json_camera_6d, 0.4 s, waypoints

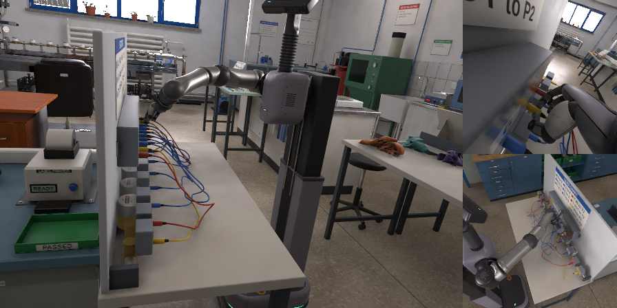R -329 -115 1217, -56 81 17, -22 -34 92, 2, tips 15 28 90, 16 48 92, 5 38 52, -9 36 47. Base. Camera 1352, 10 -94 -32
{"arm": {"position": [-0.329, -0.115, 1.217], "rotation": [-0.801, -0.473, -0.367, -0.219, -0.338, 0.915], "gripper": 0.002, "thumb": [0.015, 0.028, 0.090], "index": [0.016, 0.048, 0.092], "middle": [0.005, 0.038, 0.052], "ring": [-0.009, 0.036, 0.047]}, "base": [0.000, 0.000, 0.000]}

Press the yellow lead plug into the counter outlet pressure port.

{"arm": {"position": [-0.338, -0.115, 1.211], "rotation": [-0.794, -0.478, -0.376, -0.228, -0.340, 0.912], "gripper": 0.000, "thumb": [0.019, 0.050, 0.076], "index": [0.021, 0.027, 0.074], "middle": [0.005, 0.038, 0.053], "ring": [-0.009, 0.036, 0.046]}, "base": [0.000, 0.000, 0.000]}
